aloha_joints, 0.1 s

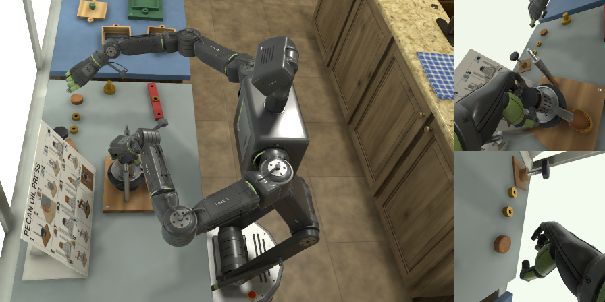R joints 75 52 -82 56 108 -33 -84, 686 -424 85, 55 -31 -78, 50 87 0, 33, tips 15 14 109, 15 80 110, 6 44 74, -10 41 66, -21 39 59. L joints 86 30 -84 107 66 -66 42, 475 -4 155, -4 -1 -100, -77 64 2, 28, tips 16 -18 107, 17 -77 108, 6 -45 62, -10 -43 56, -22 -42 51. Torso joints 448. Base. Camera 441 1003 1447, -18 -62 -77, -98 11 15
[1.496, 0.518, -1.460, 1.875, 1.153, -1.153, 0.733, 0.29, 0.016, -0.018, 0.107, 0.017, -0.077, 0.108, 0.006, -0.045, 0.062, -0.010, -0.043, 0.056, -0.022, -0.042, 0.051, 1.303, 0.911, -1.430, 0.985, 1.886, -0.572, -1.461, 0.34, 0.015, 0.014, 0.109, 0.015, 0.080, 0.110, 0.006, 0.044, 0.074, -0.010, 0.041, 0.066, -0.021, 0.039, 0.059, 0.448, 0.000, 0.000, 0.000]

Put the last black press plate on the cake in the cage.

[1.497, 0.517, -1.460, 1.874, 1.153, -1.154, 0.732, 0.14, 0.017, -0.026, 0.105, 0.017, -0.069, 0.106, 0.006, -0.045, 0.063, -0.010, -0.044, 0.056, -0.021, -0.042, 0.051, 1.303, 0.911, -1.430, 0.985, 1.886, -0.571, -1.460, 0.34, 0.015, 0.014, 0.109, 0.015, 0.080, 0.110, 0.006, 0.044, 0.073, -0.010, 0.041, 0.066, -0.021, 0.039, 0.059, 0.448, 0.000, 0.000, 0.000]
